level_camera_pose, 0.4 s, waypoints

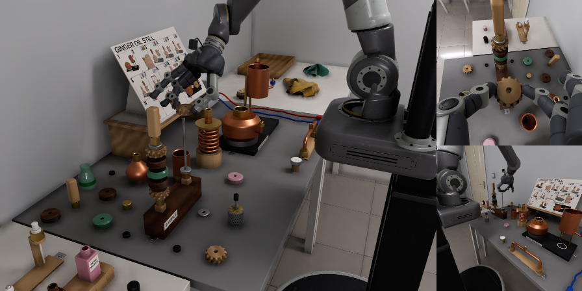R -88 388 1037, -41 73 -55, -82 -2 58, 44, tips 0 -35 176, 30 95 176, 0 32 178, -30 100 175. Base. Camera 1477, 0 44 90, 100 0 0
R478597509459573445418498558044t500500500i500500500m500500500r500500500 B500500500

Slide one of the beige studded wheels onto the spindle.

R476627507455570444420498560029t500512497i500500499m500482495
